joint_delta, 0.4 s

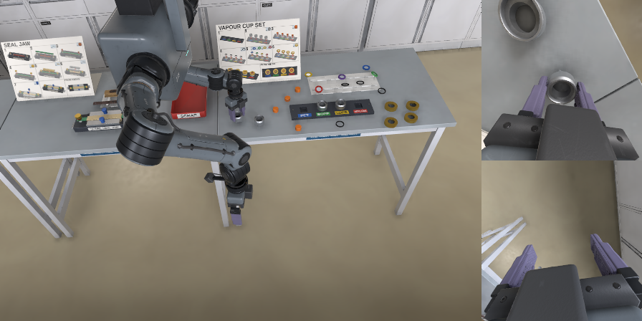R joints -40 122 7 130 -47 -3 142, 322 -382 234, 0 0 -100, 0 -100 0, 94. L joints -39 0 -2 123 8 -85 -47, 209 245 40, 0 0 -100, -66 -76 1, 48. Torso joints 605. Base. Camera 485 -1020 1265, -14 62 -77, 99 14 -6

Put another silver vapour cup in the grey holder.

L603494536515480382455492 B500500500
